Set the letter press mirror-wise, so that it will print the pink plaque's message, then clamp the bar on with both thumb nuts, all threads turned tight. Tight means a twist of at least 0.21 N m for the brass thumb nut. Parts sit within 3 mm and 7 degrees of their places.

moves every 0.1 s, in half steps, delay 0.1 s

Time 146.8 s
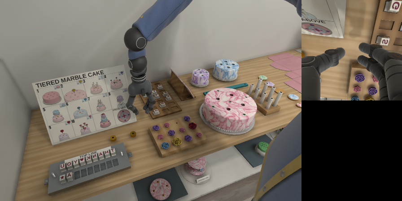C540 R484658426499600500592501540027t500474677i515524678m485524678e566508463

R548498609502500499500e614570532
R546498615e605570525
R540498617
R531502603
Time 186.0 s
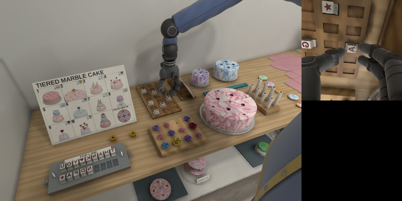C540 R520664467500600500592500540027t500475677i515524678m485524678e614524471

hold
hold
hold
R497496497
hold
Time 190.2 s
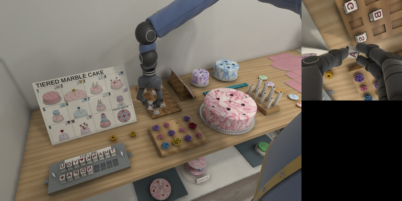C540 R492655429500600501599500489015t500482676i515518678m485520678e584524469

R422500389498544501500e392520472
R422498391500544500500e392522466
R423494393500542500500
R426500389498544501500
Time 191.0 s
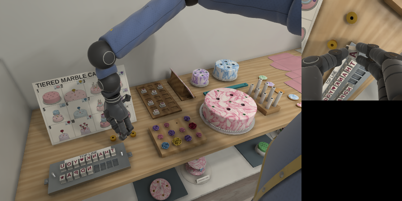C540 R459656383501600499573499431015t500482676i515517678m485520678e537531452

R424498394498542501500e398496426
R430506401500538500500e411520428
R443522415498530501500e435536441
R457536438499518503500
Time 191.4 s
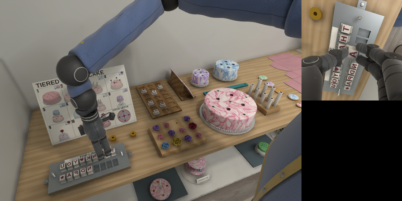C540 R443657361501600498550498413015t500482676i515517678m485520678e515531436

R476540466501508502500
R492536482
R498520492
hold
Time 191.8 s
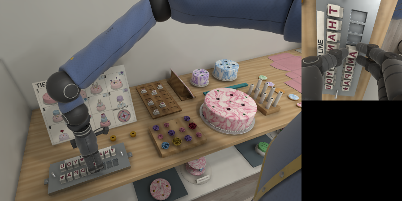C540 R439665355501600498544498410015t500482676i515517678m485520678e508538428

hold
hold
hold
R500500500495494504500
R500502500492490507500
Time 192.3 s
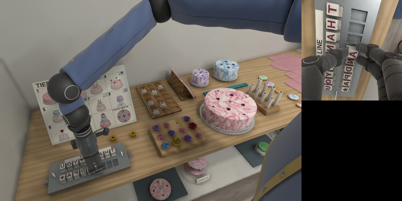C540 R439665354501600498545498411015t500482676i515517678m485520678e508539428

R503502501
R501502497497498503500
R499504498
R499508498
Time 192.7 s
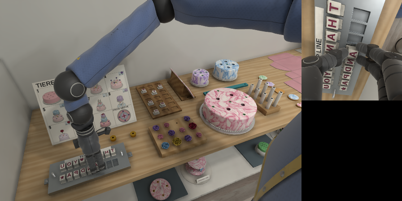C540 R439666355497600494549496413015t500482676i515517678m485520678e511540431

R501508497
R501506497
hold
R501500497
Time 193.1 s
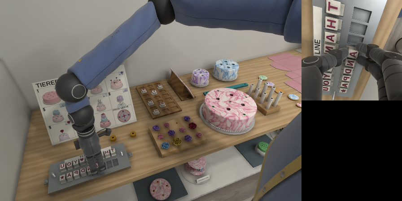C540 R439668355497600494549496413014t500482676i515517678m485520678e511542432

hold
hold
Rt500503499i500499499m500495498
Rt500501500m500498500
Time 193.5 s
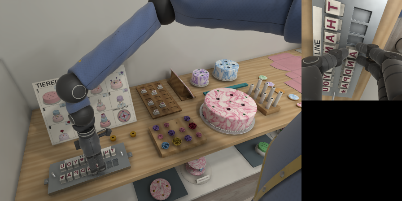C540 R439669355497600494549496413014t500482676i515517678m485520678e511542432

Rt500499500i500501500m500501500
Rt500498500i500503501m500502500
Rt500497500i500504501m500503500
Rt500496500i500505500m500504500
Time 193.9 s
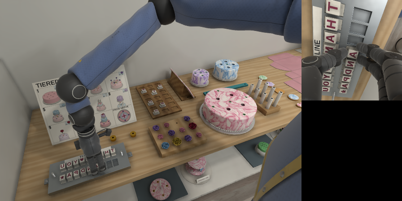C540 R439669355497600494549496413018t500480677i515519678m485522679e511542432

Rt500496500
Rt500497500i500503500m500501500
Rt500498500
hold
hold
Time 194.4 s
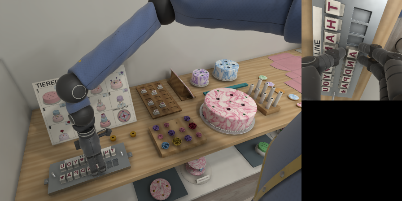C540 R439669355497600494549496413026t500476677i515523678m485525679e511542432

Rt500499500
R499494498
R502482499
R506466504500498500500
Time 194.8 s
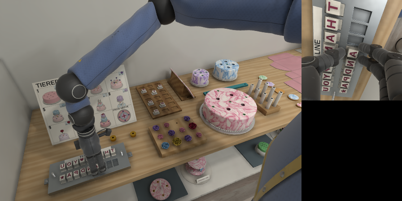C540 R439668355497600494549496413027t500475677i515523678m485525679e511542432

R518452524502490499500
R532450546502476499500
R551464574501454497500e551454547
R564482595504434499500e562450554
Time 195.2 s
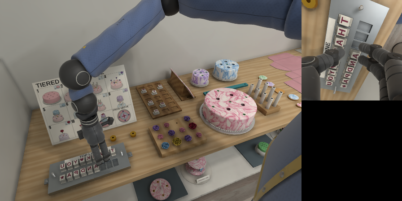C540 R444659362498600494559497420027t500475677i515523678m485525679e516535437

R569492604504422499500
R574498606504418499500
R571492607504418501500e582460553
R575498608504418501500e586462550
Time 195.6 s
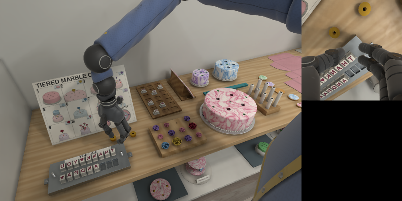C540 R459658385501600497593498464027t500475677i515523678m485525679e531526448

R572498605505418503500e589464547
R572498605503420503500e591472542
R572496605503432501500e600476543
R573496609503446501500e606480541
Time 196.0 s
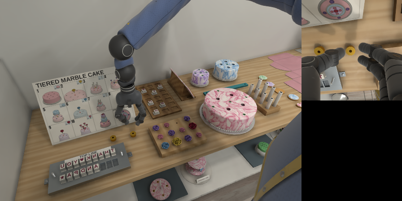C540 R474658409500600499598501522027t500475677i515523678m485525679e550518458

R575498608503468501500e609486536
R573498609
R562496612e610526529
R545494620e591528521
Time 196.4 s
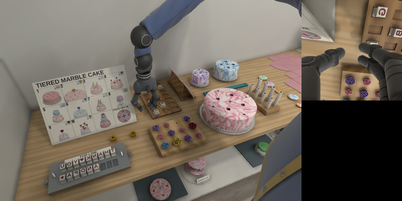C540 R489658433499600500591501541027t500475677i515523678m485525679e574514466

R520500626
R488498626
R467498624
R457498621
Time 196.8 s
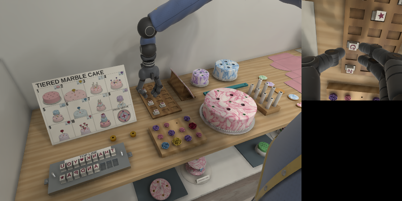C540 R492658460499600499591501541027t500475677i515523678m485525679e587518469

R459502606e458504493
R465506593
R475516565
R485524538
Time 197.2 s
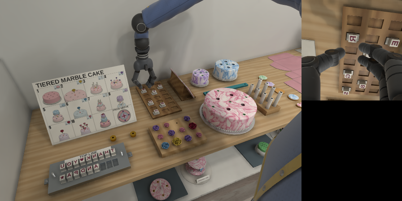C540 R484660482499600499592501540027t500475677i515523678m485525679e580519468

R492518515
hold
hold
hold
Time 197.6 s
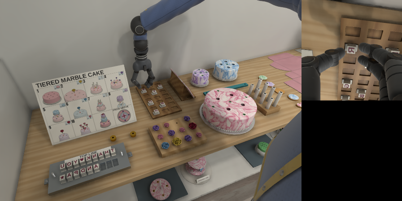C540 R482663486499600500591501540027t500475677i515523678m485525679e576521467

hold
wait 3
R499496496
hold
hold
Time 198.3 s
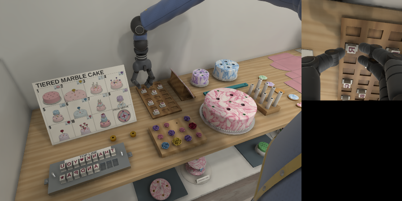C540 R482663486499600500591501540027t500475677i515523678m485525679e576521467

hold
R503506495
R503516495499500498500
R503522495
R501520496
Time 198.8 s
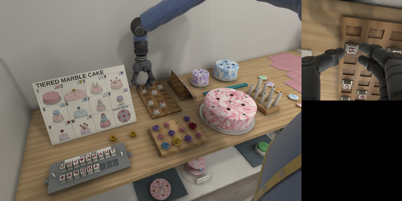C540 R482665485500600500592500540027t500475677i515523678m485525679e576522467

R501514496
R501508496
hold
hold
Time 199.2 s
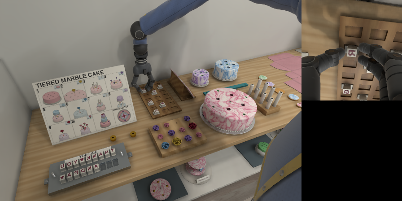C540 R482669485500600500592500540027t500475677i515523678m485525679e574525467

R499496498
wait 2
R499496498
R500496500
hold
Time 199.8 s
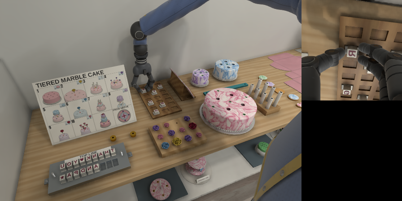C540 R482669485500600500591500540027t500475677i515523678m485525679e574525467

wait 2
Rt500505500i500496500m500494499
hold
Rt500505500i500495500m500494500
Rt500505500i500496500m500495500
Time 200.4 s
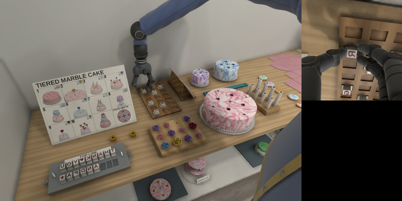C540 R482669486500600500591500540021t500478677i515521678m485521678e574525467

Rt500500499i500496500m500501500
Rt500500499i500495500
Rt500503499i500499500m500497499
Rt500507499i500499499m500494499
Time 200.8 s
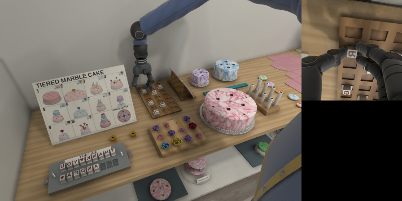C540 R482669486500600500591500540018t500478677i515517678m485520678e574525467

Rt500506499m500495499
Ri500498499
Ri500497499m500495498
hold
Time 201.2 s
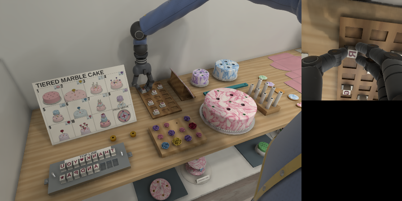C540 R482669486500600500591500540016t500480677i515517678m485519679e574525467

Ri500498499
hold
R501488496
R503472495
R506454487
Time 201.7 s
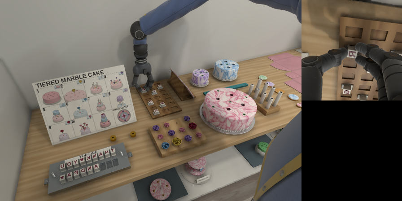C540 R482668486500600500591500540015t500480677i515516677m485519678e574524467

R510440474
R521442447
R532452418t500505498i500499500m500494498e538476507
R544472395t500506498e535484505
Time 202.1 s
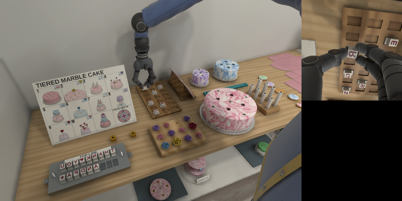C540 R485657478500600500591500540015t500481677i515516677m485519678e580519468

R548488383i500498500e535492505
R544498376t500506498m500493498
R528498373
R503498373
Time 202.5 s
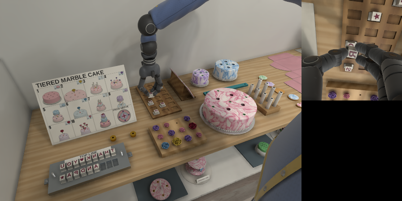C540 R494655454499600501591500540014t500481677i515516678m485519678e588516469

R478498375e440506490
R454498378e415504484
R439498383e405508478
R436498386497516499500e403516475
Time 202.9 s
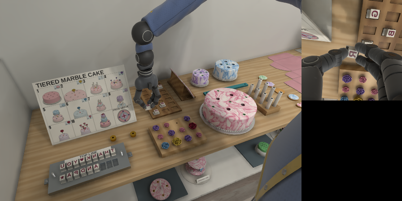C540 R488655428500600501591500540014t500481677i515515678m485520678e577516467

R436496395499546498500e410520475
R439496396500568500500e410526470
R438498394500576500500e409530465
R436498393498578501500
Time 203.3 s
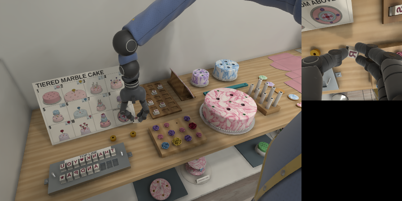C540 R475655406501600500600499506014t500481677i515515678m485520678e557520461

R435498391497580499500
R435496391499580498500
R434498389499580498500e406532444
R434500389498580501500e414530444
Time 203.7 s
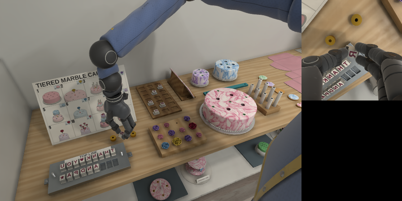C540 R461655383501600499587498450014t500481677i515515678m485520678e536527451

R436502393498578501500
R444510405500568500500
R457526426500546500500
R470538447499524503500
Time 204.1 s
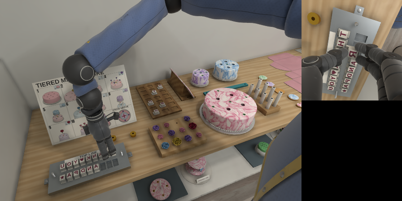C540 R448657362501600498550498413014t500481677i515515678m485520678e518534439

R484538471499510503500
R496530489i500501500
R499514496
hold
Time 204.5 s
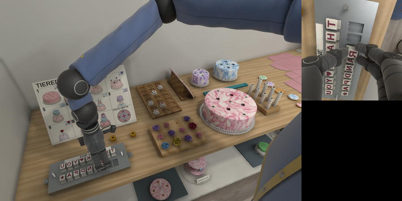C540 R445665357500600497543497410014t500481677i515516678m485520678e513541433

hold
R501498497
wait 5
R503498497
hold
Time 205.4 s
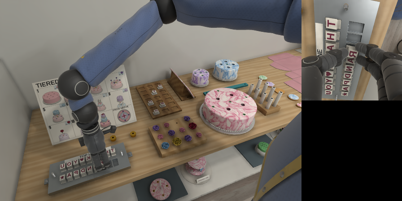C540 R444665357500600497544497410014t500482676i515516678m485520678e513542433

hold
hold
R502500499500492500500
R502502499499484503500i500499500m500492497
R500504500497488503500e506496506
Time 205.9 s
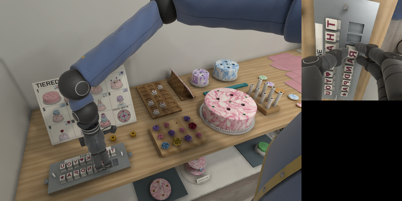C540 R445665357500600497546497411014t500482676i515516678m485520678e513542433

R502504499
R502504499
R499506498
R499508496
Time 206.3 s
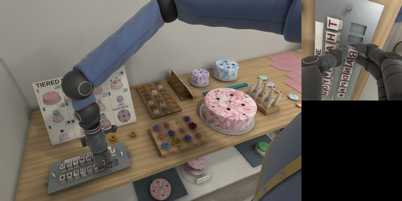C540 R445667357499600496550497414014t500482676i515516678m485519678e514541434

R501506496
R501504497
hold
R501498497
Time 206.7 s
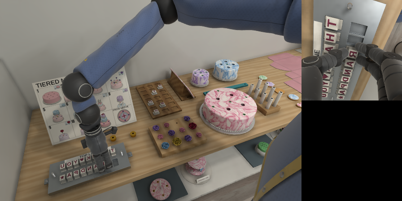C540 R445668357499600496550497414014t500482676i515516678m485520678e514542434

hold
Rt500504498m500494498
Rt500501499m500498499
Rt500499500i500501500m500501500
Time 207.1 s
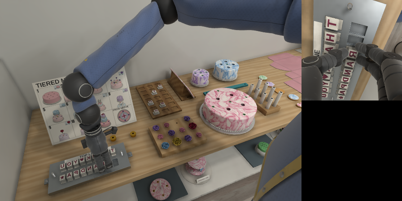C540 R445668357499600496550497414014t500481676i515516678m485520678e514542434

Rt500498500i500503500m500502500
Rt500497500i500504500m500503500
Rt500496500i500505500m500504500
Rt500496500i500506500m500503500
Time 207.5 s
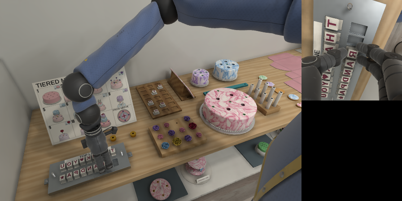C540 R445668357499600495550497414020t500479676i515519678m485523678e514542434

Rt500497500m500501499
hold
Rt500499500
R501496497
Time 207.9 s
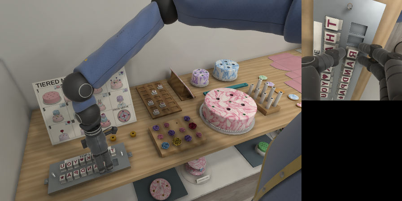C540 R445668357499600495550497414026t500475676i515524678m485524678e514542434

R502482499
R506466504502498499500
R517454520502494499500
R529452539500488500500
